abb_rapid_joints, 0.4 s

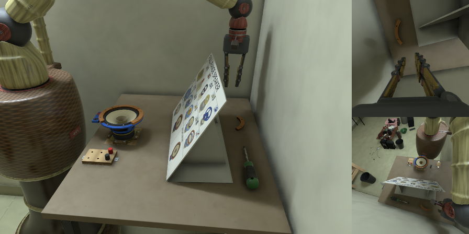R joints -24 49 16 51 1 63 -70, 746 320 147, -1 1 -100, -100 -6 1, 28. Torso joints 244. Camera 828 -682 539, -26 83 -49, 95 30 -1
MoveAbsJ [-23.8,48.8,16.5,51.2,0.8,63.3,-70.2], vmax, fine, tool0;
g_MoveTo 28.1;
Set_torso [243.6];

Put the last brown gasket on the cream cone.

MoveAbsJ [-18.2,57.4,14.2,44.2,0.0,63.8,-74.4], vmax, fine, tool0;
